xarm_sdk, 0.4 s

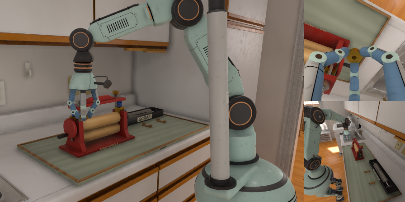R 355 359 185, -1 0 -100, 10 99 0, 23, tips 0 -19 146, 17 10 146, -17 10 146. Base. Camera -379 868 426, 63 -75 -21, -76 -65 4
arm.set_servo_cartesian([355.2, 359.1, 185.2, 179.8, -0.3, 174.1])
arm.set_gripper_position(138)
arm.move_thumb(0.0, -19.1, 146.3)
arm.move_index(17.2, 10.0, 145.9)
arm.move_middle(-16.9, 9.9, 146.4)
base.move(0.0, 0.0, 0.0)

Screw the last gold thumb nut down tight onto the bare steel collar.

arm.set_servo_cartesian([411.1, 334.5, 250.4, 179.7, -0.4, 190.0])
arm.set_gripper_position(50)
arm.move_thumb(0.0, -5.0, 139.9)
arm.move_index(0.5, -0.1, 136.7)
arm.move_middle(0.1, -0.4, 137.0)
